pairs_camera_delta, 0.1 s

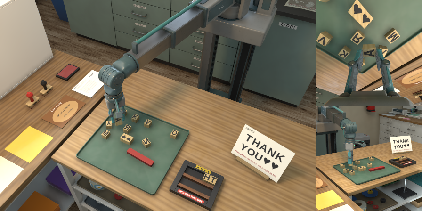R -169 51 1211, 0 68 74, -95 23 -22, 29. Camera 997, 0 -68 -73

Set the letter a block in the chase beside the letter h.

position x=+64 y=+31 z=-36 rotation rx=-0.3 ry=-5.5 rz=-5.9 grip=-8
